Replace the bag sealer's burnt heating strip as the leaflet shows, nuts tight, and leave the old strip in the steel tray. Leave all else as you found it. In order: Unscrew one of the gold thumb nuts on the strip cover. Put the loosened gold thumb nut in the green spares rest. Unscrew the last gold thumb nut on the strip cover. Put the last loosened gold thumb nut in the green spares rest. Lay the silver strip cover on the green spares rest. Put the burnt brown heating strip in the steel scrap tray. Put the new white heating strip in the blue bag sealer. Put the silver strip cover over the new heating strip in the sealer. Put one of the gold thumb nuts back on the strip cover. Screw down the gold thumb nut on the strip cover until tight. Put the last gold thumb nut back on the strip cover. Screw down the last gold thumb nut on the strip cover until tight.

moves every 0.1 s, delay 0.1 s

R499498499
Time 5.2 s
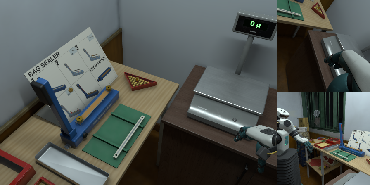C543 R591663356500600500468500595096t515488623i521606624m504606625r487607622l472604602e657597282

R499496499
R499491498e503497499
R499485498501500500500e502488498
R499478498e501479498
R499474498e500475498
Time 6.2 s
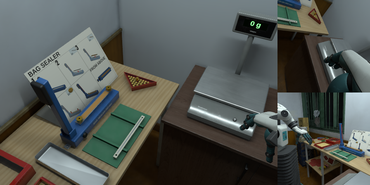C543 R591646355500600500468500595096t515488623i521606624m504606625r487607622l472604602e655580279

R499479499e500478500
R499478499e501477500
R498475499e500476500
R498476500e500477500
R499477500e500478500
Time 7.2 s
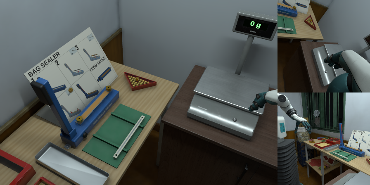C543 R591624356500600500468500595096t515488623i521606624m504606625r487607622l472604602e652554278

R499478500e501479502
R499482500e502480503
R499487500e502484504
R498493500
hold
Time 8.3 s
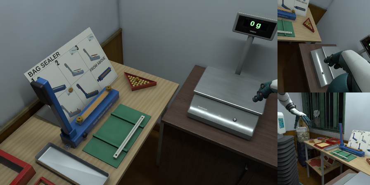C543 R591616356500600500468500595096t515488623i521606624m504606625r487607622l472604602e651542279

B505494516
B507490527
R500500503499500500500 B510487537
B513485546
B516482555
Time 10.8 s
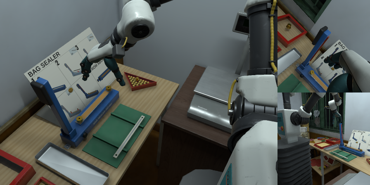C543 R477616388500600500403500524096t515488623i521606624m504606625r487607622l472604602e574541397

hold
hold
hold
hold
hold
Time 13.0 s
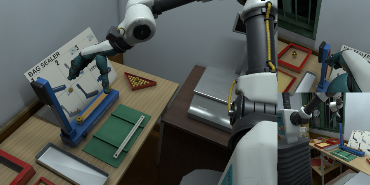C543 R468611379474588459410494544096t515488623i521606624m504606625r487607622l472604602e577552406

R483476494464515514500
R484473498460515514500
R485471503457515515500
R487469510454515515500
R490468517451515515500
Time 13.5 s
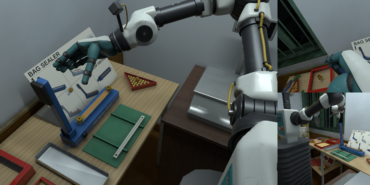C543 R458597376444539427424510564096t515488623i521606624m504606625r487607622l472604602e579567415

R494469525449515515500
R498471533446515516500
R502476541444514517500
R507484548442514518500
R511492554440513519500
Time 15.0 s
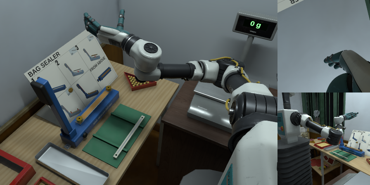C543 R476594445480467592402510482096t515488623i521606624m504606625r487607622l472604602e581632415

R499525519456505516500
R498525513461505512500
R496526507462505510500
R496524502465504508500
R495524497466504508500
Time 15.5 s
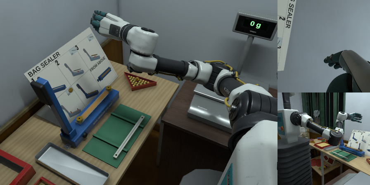C543 R476610455489536592403474498096t515488623i521606624m504606625r487607622l472604602e574635414

R496522493468504506500
R495520489469504505500
R495518487472504503500
R494519485473504502500
R495519485475503501500
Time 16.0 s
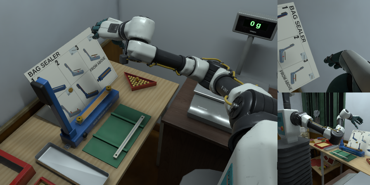C543 R474623451489579561407470521096t515488623i521606624m504606625r487607622l472604602e570634414

R496520485476503500500
R499521486478503498500
R499522486479503497500
R499520487482503497500
R499519487484503496500
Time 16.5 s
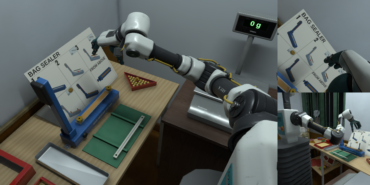C543 R473635443493597525408484536096t515488623i521606624m504606625r487607622l472604602e566635414

R500517488486502496500
R500513490488502497500
R501509493491502498500
R501506494494501499500
hold
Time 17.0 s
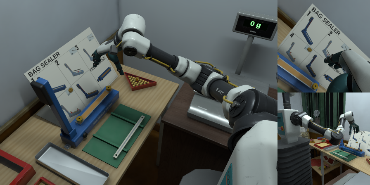C543 R473644437499600502409498542096t515488623i521606624m504606625r487607622l472604602e564638412

hold
hold
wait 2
R499497498
R500496497
R500497497
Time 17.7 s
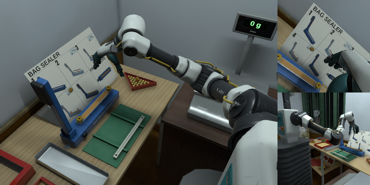C543 R473645436499600500409500542096t515488623i521606624m504606625r487607622l472604602e564637412

hold
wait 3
Ri501500500r500489501l500498501
Ri502500500m501500500r500458494l502476507
Ri502500500m502500500r502437467l506446496
Rr503452448l507440467
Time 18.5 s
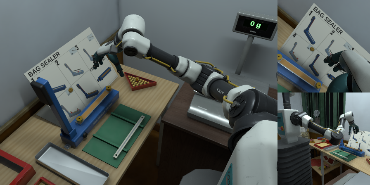C543 R474645436500600500409500542096t515488623i522605624m504606625r487588622l472596606e564637412

Rl504464455
Rl501491467
Rl500501488
Rt500501500i500499500m500499500r500500495l501501494
R499503502t500512501i500485501m500488500
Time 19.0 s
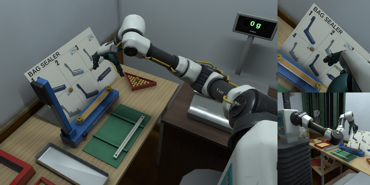C543 R474645436500600500409500542096t515488623i523606624m506606625r490540570l478538563e564637412

R498511508
R497520514t500514501i501488500m500488500
R496526519t500512500i501489500m500488500
R495528521t500513500i500488500m500488500
R495529521t500513500i500488500m500488500
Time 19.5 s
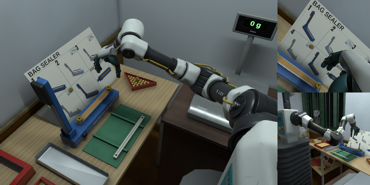C543 R472652441500600500409500542068t515505625i524587625m506590625r490540566l479539559e564640411

R495529520t500511500i500488500m500488500
R496529520t500510500i500495500m500489500
R496529521t500502500i500496500m501495500
R496529521501501500500t500502500m501497500
R495529521t500502499i500497499m500498499
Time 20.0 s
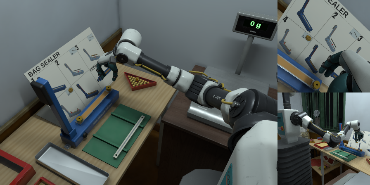C543 R470669453500600500409500542037t515520625i524572625m506572625r490540566l479539559e558646406

R495529520t501513497i499493498m499493498r500501498l500501498
R496528519t500505499i500498499m500498499r500501500l500501500
R497528516t501510498i499496500m500495499r500501498l500500499
R499525511t499495501i500504501m500503501r500500501l500499501
R499522504
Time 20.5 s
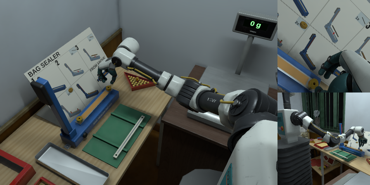C543 R467682463500600500410500543022t516529623i523567624m506567624r490541565l479540559e551648403

R501518500t499493502l500500501
R501516498
R501511499
R501505499
R501499499500500500500
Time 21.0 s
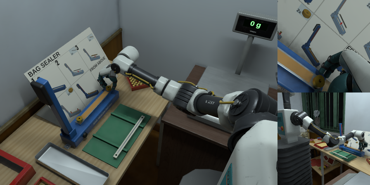C543 R467692464500600500410500543032t515523624i523570625m506570625r490540566l479539560e549650401

hold
hold
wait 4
R490498491
R482498486
R486498495
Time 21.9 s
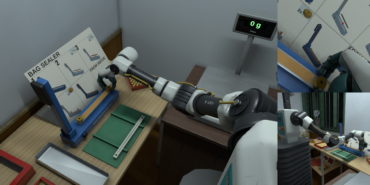C543 R465693463500600500410500543032t515523625i523570625m506570625r490540566l479539560e548651400

R501498511
R510497522
R515498523t496505499
R520497513t494508498
R523498496
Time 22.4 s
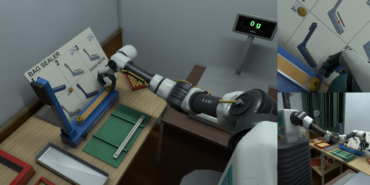C543 R466693469500600500410500543034t515521625i523570625m506570625r490540566l479539560e543647401

R515498481t500501500
R501497475
R491497474
R486498474i501494499
R481499486t500499500i501493500m501498500
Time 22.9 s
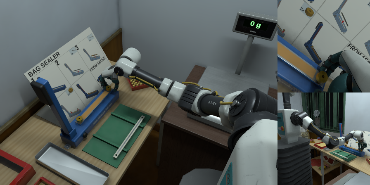C543 R469692461500600501410500543035t515524624i523574625m505574626r490540566l479539560e554652401

R479499501m501494499
R488498515i500500501
R501498521i500501500m500499500
R511498523m500501500
R516498523t495503500
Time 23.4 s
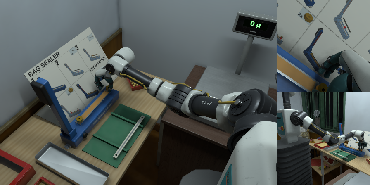C543 R464693465500600499410501543038t522517625i524570626m506570625r490540566l479539560e543649400

R521498512t492508499
R523498496
R514498481t500501500
R500496475
R490497473
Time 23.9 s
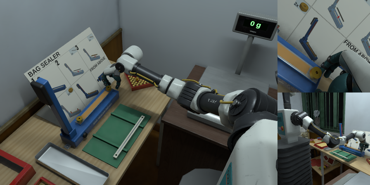C543 R471693466500600501410500543033t514524624i524574626m506571625r490540566l479539560e553650403

R486498474i500493499
R481499486i499493499
R479499501i500498500m500494499
R487498514
R501498520i500501500m500499500
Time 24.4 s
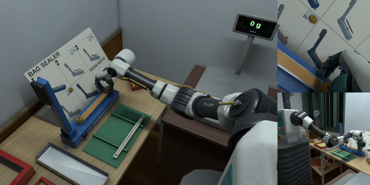C543 R463693460500600500410500543032t515523624i524569625m506570625r490540566l479539560e547652399

R511498523
R516498523m500501500
R521498513t491507499
R523498497t494508499
R514498481t499502500
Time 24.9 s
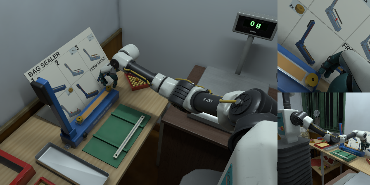C543 R469693469500600500410500543032t514523624i524570625m506570625r490540566l479539560e545647402

R501496475t501499500
R490497473
R486498474t501499500i501494499
R481499486i500493499
R479499501i500498500m501495499
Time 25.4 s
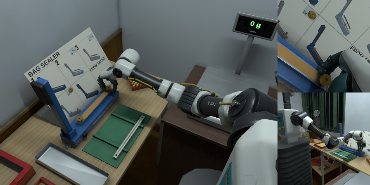C543 R467692459500600500410500543034t514523624i524571625m506575626r490540566l479539560e553653400

R487498514m501497499
R501498520i500501500m500499500
R511498523
R516498523
R521498513t491507499
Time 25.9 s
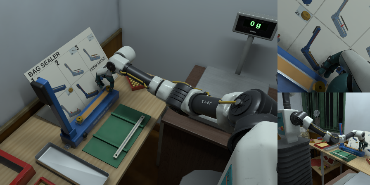C543 R465693466500600499410501543039t521517625i524570625m506570625r490540566l479539560e543649400

R523498497t495508499
R514498481t499502500
R500496475t501499500
R490497473
R486498474t501499500i501494499
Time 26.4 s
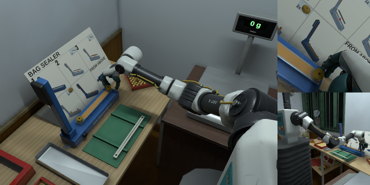C543 R470692463500600500410500543035t514524624i523576626m506570625r490540566l479539560e554651402

R482499486i500493499
R479499501i500498500
R488498515
R501498521i500501500
R511498523
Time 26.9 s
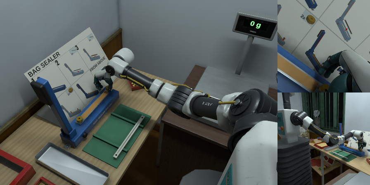C543 R462692462500600499410500543033t517522625i524570625m506570625r490540566l479539560e544651398

R516498523
R521498512t491507499
R523498496t495507499
R513498481t500502500
R500496475t502500500
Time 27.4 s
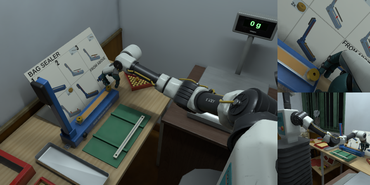C543 R471693468500600500410500543031t513524624i524570625m506570625r490540566l479539560e550649403

R490497473
R486498473
R481499486i500493499
R479499501i500498500
R488498515
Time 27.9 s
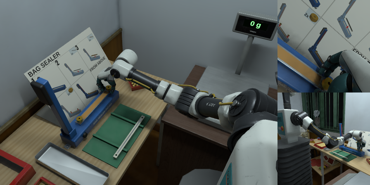C543 R465692459500600500410500543032t515524624i524570625m506571626r490540566l479539560e551653399

R501498521i500501500
R511498524
R516498523t494502500
R522498513t490506499
R523498496t493508499
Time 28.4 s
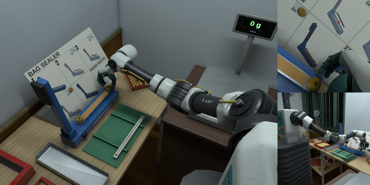C543 R466692469500600500410500543035t516520625i524570625m506570625r490540566l479539560e543647401

R514498481t499502500
R500497474t501500500
R490497473
R487498474i500494500
R491498493i500493499
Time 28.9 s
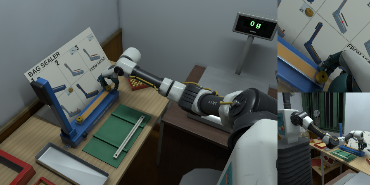C543 R469692461500600501410500543035t514524624i524573625m506574626r490540566l479539560e554652401

R496499511i500498500
R499498515m501495499
Ri500501500m500499499
R501498500
Rm500501500
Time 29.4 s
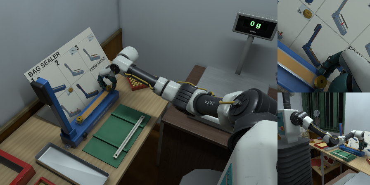C543 R467692464500600500410500543031t515524624i524570625m506569625r490540566l479539560e548650401

hold
R495498495
R486498489
R485498492
R495497505
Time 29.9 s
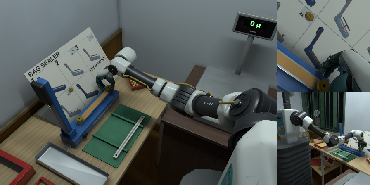C543 R463692461500600500410500543033t514522624i524570625m507570625r490540566l479539560e546651399

R507498518
R513498524t499503500
R518498519t494506499
R523498505t494509499
R520498488t498503499
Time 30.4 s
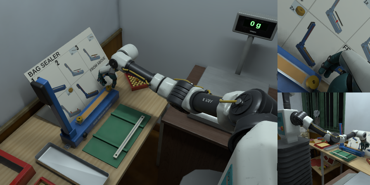C543 R467692469500600500410500543032t515523624i524570625m507570625r490540566l479539560e544647401

R507497478t501500500
R494496473
R488498472
R485499480t500499500i500493499
R479500494m500495499
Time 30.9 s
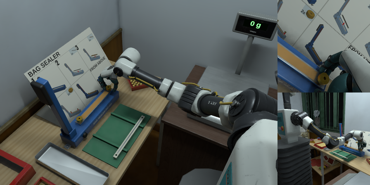C543 R468692460500600501410500543035t515524624i524572625m506575626r490540566l479539560e554652401

R482498509i500499500m500495499
R494498518m500499500
R507498522i500501500
R514497525
R519498519t492504500
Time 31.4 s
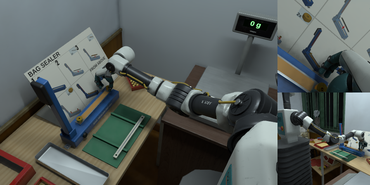C543 R464692465500600499410501543038t522518625i524570625m506570625r490540566l479539560e543649399

R523498505t492508499
R519499488t498504499
R508497478t501501500
R494496473t501499500
R488497471
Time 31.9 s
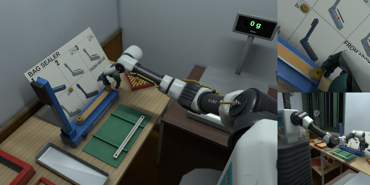C543 R471692465500600501410500543034t514524624i523576626m506570625r490540566l479539560e553650403

R484498480i501492499
R479499494i500495500
R482498509i500499500m500495498
R494498518i500501500m500499499
R507499522m500500501
